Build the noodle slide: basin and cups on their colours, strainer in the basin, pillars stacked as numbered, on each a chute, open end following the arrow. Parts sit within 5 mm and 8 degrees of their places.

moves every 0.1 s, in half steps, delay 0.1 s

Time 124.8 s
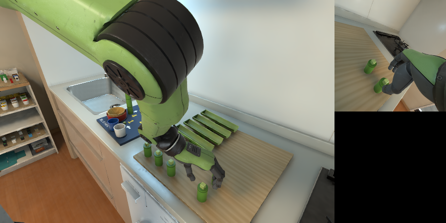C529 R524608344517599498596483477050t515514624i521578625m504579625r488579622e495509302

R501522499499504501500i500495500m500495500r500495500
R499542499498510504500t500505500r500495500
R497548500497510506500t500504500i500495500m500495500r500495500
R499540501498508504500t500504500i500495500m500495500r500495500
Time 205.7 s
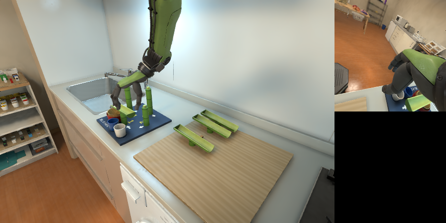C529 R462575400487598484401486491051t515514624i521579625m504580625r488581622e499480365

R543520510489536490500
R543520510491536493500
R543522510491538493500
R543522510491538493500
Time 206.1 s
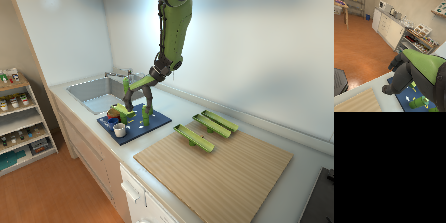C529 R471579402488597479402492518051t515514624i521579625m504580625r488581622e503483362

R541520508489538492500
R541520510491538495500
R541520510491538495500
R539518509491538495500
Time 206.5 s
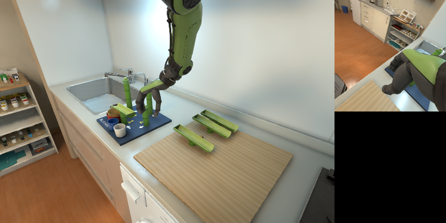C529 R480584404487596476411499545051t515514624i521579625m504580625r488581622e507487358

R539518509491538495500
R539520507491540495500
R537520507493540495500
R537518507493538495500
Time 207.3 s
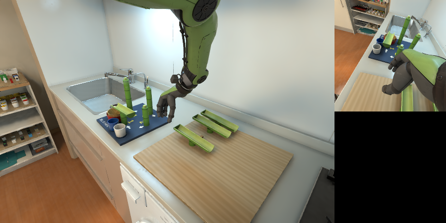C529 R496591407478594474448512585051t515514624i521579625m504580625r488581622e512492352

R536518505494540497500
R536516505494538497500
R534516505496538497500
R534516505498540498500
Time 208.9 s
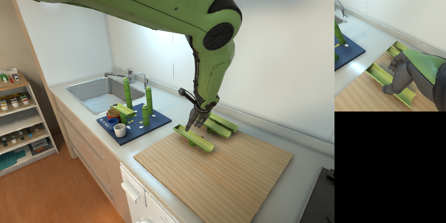C529 R523606411464592512555511583051t515514624i521579625m504580625r488581622e518503338

R505530497510536503500
R500520498506524503500
R498508500
R498502500500500500500
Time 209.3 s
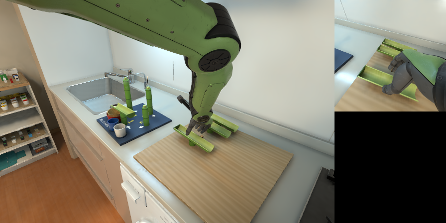C529 R525611411466590526573508568051t515514624i521579625m504580625r488581622e517511334

R500500500
hold
hold
hold
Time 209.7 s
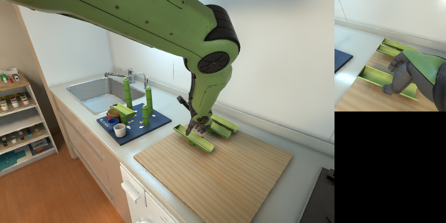C529 R525611411466590526573508568051t515514624i521579625m504580625r488581622e517511334

R500516498502500500500
R501532496
R501536496502498500500
R500528498502498500500
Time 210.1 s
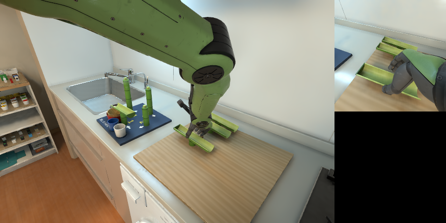C529 R525615410466590527573507568051t515514624i521579625m504580625r488581622e516516332

R500516500
hold
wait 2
Rt500505500i500495500m500495500r500495500
R498500500500502500500
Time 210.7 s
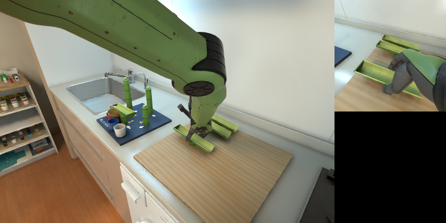C529 R525618410465590528572506569051t515514624i521579625m504580625r488581622e513521331

Rt500505500i500495500m500495500r500495500
Rt500504500i500495500m500495500r500495500
R500500500t500499500i500499500m500495500r500495500
Rt500501500i500499500m500499500r500494500
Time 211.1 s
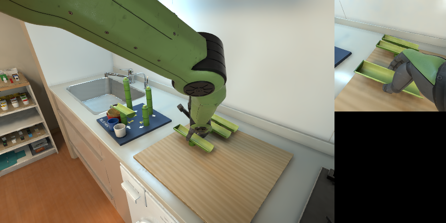C529 R525618410466589528573506568042t515518625i521575626m504574626r488575622e513521331

Rt501511498i500495499m500498499
Rt501522495i499489497m500496498r500498499
Rt502528493i499485497m500494498r500496499
Rm500494498
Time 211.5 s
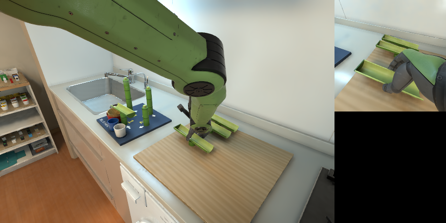C529 R525618410466590528573506568040t516519624i521574625m504573625r488572622e513521331

Ri500484497m500492498r500496499
R500496500t501525494
R500490500
R500476500498502500500
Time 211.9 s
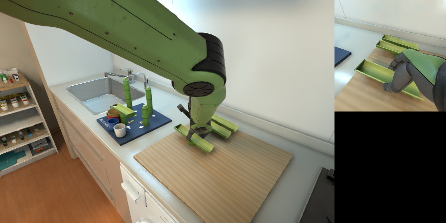C529 R525618411466589529573506568038t516520624i521574625m504572625r487571622e513521331

R498460500496508497500
R492446503497516495500
R481438505501522494500
R458444508509526491500
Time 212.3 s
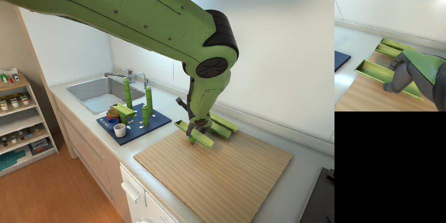C529 R524611411469590529577506564038t516520624i521573625m503572625r487571621e517511334

R442456512515526490500t500526493m501493498
R438468510521528491500
R447474507521530493500
R453482506521532497500
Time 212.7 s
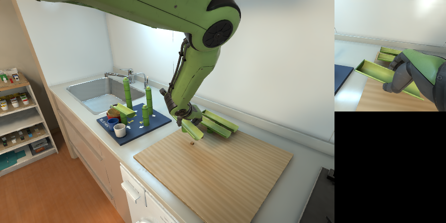C529 R515601414481589542587495548038t515520624i521573625m504572625r487571621e517502340

R456484508518532498500
R456486510514534498500
R458484512510534497500
R458484514508536497500
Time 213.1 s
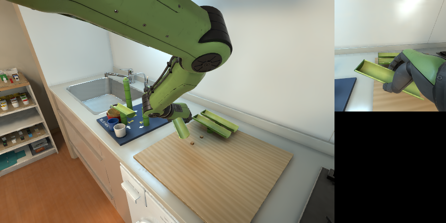C529 R506598416495583556596489525038t515520624i521573625m504572625r487571621e514513337

R457482516504538499500
R459484517502538498500
R461484519498536500500
R463484521496536501500
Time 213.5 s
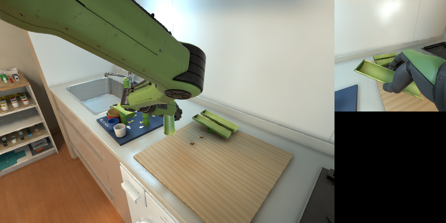C529 R498594419511581558599487499038t515520624i521573625m504572625r487571621e504527338

R463482521495536503500
R463480521495536505500
R463480521495536507500
R463480521495536509500
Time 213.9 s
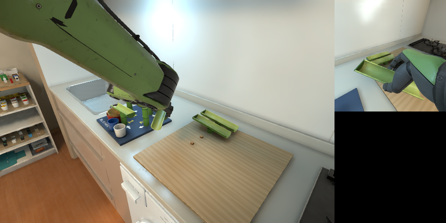C529 R491591423523583551596489474038t515520624i521573625m504572625r487571621e490534344

R463480521496536512500
R461478523498534512500
R461476523500534514500
R459476521500534514500
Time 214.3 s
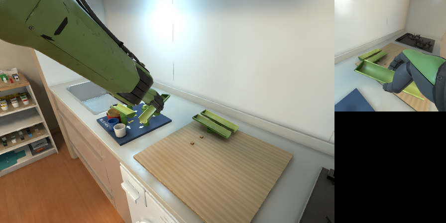C529 R483587427528587541587496450038t515520624i521573625m504572625r487571621e475535354

R461478519502532514500
R474486511501520508500
Rt499526493
hold
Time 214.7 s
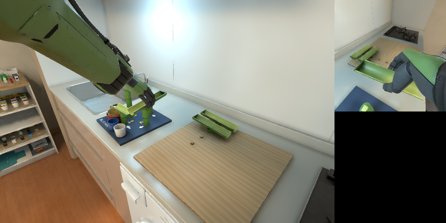C529 R476583431528589536574503433038t515520624i521573625m504572625r487571621e463531361

R502498500
B501500499
B508500496
B522500491
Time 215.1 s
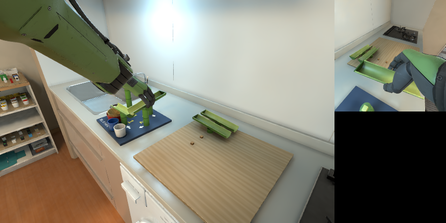C529 R476583431528589536574503433038t514520624i521573625m504572625r487572622e463531362

B539499484
B551499479
Rt502526493r501496499 B558499477
B559499477
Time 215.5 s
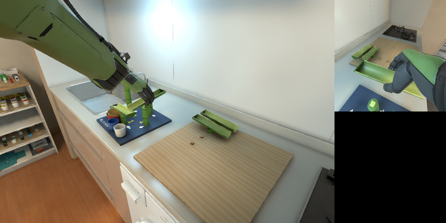C529 R474583438529589535572504430038t514520624i521573625m504572625r487572622e458531370

R502500498 B555499476
B546499480
B532500486
R502498496 B516500494
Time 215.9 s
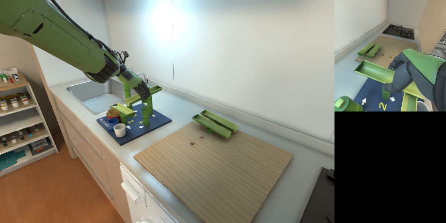C529 R469583452532589532567503426038t514520624i521573625m504572625r488572621e450531384

hold
hold
hold
R498498500
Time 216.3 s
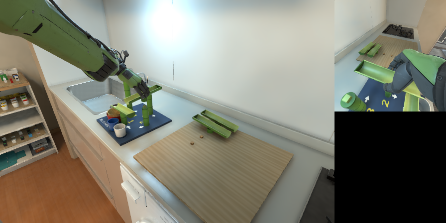C529 R469583454532589532566503425038t514520624i521573625m504572625r488572621e448531387

hold
hold
hold
hold
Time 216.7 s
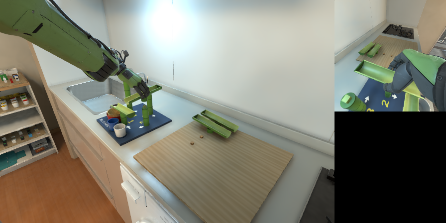C529 R469583454532589532566503425038t514520624i521573625m504572625r488572621e448531386

hold
hold
R498514494
R500526486498502500500t503526493
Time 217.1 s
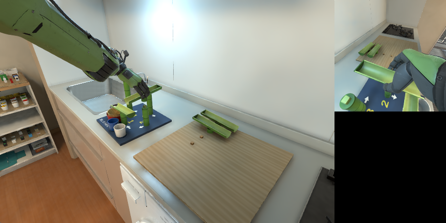C529 R469583454532589532566503425038t514520624i521573625m504572625r488572621e448531386

R500522486
hold
R498500500
hold
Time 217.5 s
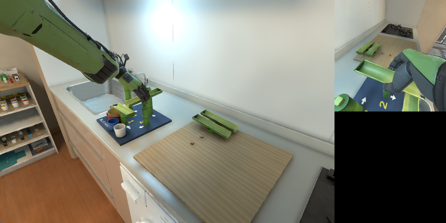C529 R469587452533589531566502424038t516520624i521573625m504572625r488571621e448532386

Rt502530491i500482495m500492498
R498502500502498500500t502534489i499480494m500491497r500496499
R498506500502494500500t502535489i499479494
R498508500
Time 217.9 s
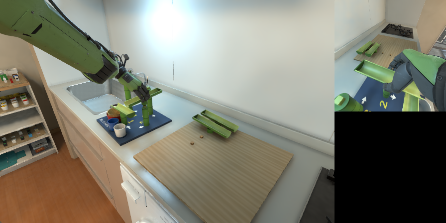C529 R469587452532589532566503425038t516520624i521573625m504572625r488571621e448532385

R498508500
R498510500
R500510500
R500510500502500500500
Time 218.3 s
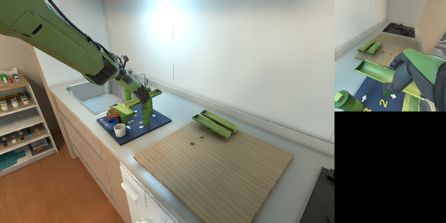C529 R468589452531589533568503426038t516520624i521573625m504572625r488571621e448533385

R500512500
R500514500500502502500
R500516500
R498516500
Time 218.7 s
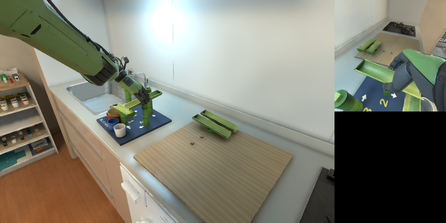C529 R469591452531589534567505426037t516520624i521573625m504572625r488571621e447533385

R500516500500500502500
R500514500
hold
hold
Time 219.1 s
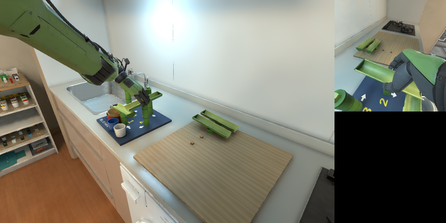C529 R469592452530589533567505426037t516520624i521573625m504572625r488571621e446533385

Rt500534488m500491498
Rt500530491i500482496m500493499
R500510502t500513498i500492499m500497500r500499500
R500508502t500499500i500501500m500500499r500501500
R500506502t500498500i499502500m500502500r500502500
R500502502500500500500t500497500i499503500m500503500r500503500
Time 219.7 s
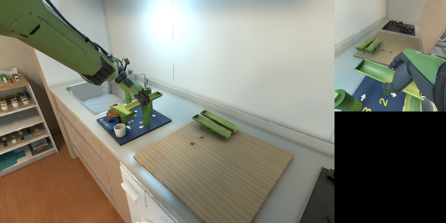C529 R468592452530589533567505426039t516519624i521574625m504572625r488571621e446533385

R500486502t500496500i500504500m500504500r500505500
R498468500498500498500t499493500i500507500m500507500r500508500
R500458500492490498500i500505500r500507500
R502458500486478498500t499497500
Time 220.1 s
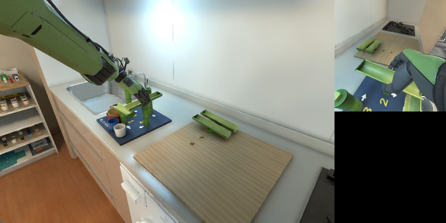C529 R468590452531589533567504426048t516515624i521579625m504577625r488577621e447533385

R502460500484472498500
R500460502484470498500
R500472502490478498500
R500488500
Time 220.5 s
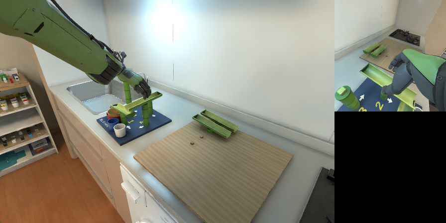C529 R468582452527592528579496439054t515512624i521581625m504581625r488581621e452532384

hold
hold
hold
hold
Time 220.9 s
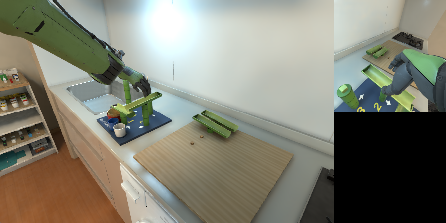C529 R468580453526592528581494442054t515512624i521581625m504581625r488581621e453532383

B501500498
B504500491
B508500478
B513500464
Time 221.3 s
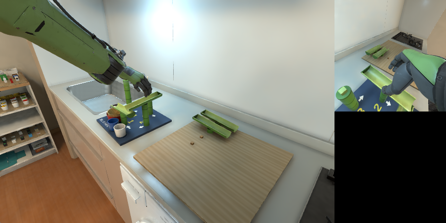C529 R470580452527592528581494441054t515512624i521581625m504581625r488581621e454532383

R502502502498500500500 B518499451
B523499441
B526498433
R500500500 B529498426
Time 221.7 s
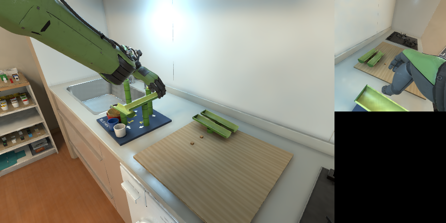C529 R489580447530593523571494430054t515512624i521581625m504581625r488581621e462532382

B530498421
B531498420
R502500499500502500500 B531498419
B530498421
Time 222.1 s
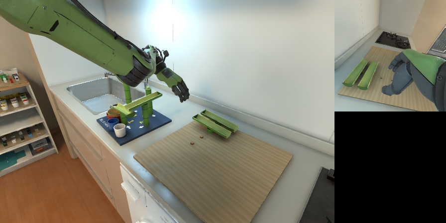C529 R517580435535592515554494416054t515512624i521581625m504581625r488581621e475532377

R500500500 B528498426
B526498434
B522498443
R497498499 B518499454
